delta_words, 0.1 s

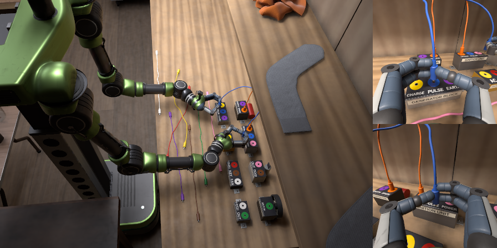R 276 1170 756, 92 1 40, 40 -7 -91, 3, tips 0 -9 123, 12 11 130, -12 12 131. L 176 1192 940, 99 2 -11, -12 6 -99, 3, tips 0 9 124, 12 -11 130, -12 -12 131. Base. Camera 1284, 0 82 57, 100 0 0

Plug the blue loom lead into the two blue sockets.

R right 38 down 5 away 17 tipaway 0 close 3t500518487i500480486m500478485 L right 16 down 10 near 2 tipaway 0 close 3t500481486i500521486m500523485 B500500500
